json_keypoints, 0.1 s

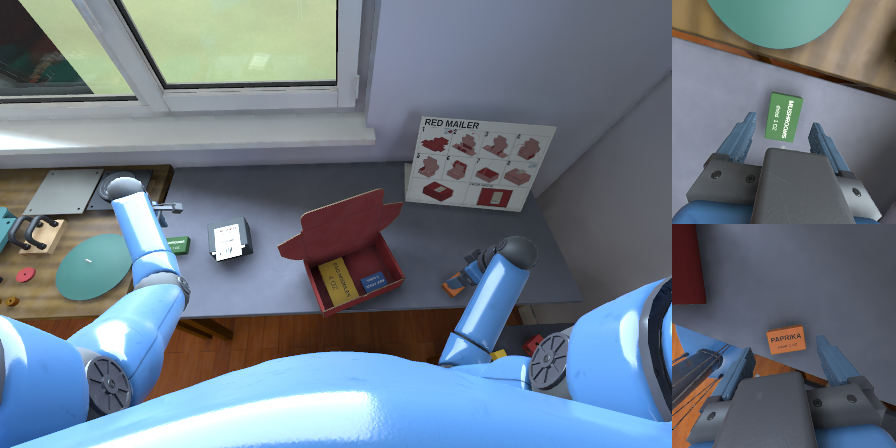R 372 -380 93, 15 9 -98, 54 -84 1, 88. L 535 535 90, -2 17 -99, 100 8 0, 76. Base. Head -2 59. Camera 100 2 867, 51 -2 -86, -4 -100 0
{"right": {"points": [354.1, -391.3, 211.1, 343.1, -334.9, 92.7, 401.4, -426.0, 93.3]}, "left": {"points": [537.5, 514.8, 207.8, 583.2, 538.8, 89.4, 487.5, 531.4, 89.8]}, "base": [0.0, 0.0, 0.000], "head": [-0.040, 1.035]}

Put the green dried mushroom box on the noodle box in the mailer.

{"right": {"points": [352.9, -394.2, 210.4, 341.9, -337.3, 92.2, 400.2, -428.4, 92.5]}, "left": {"points": [535.8, 512.0, 210.2, 581.9, 536.4, 92.0, 486.2, 529.0, 92.1]}, "base": [-0.6, -3.2, 0.001]}
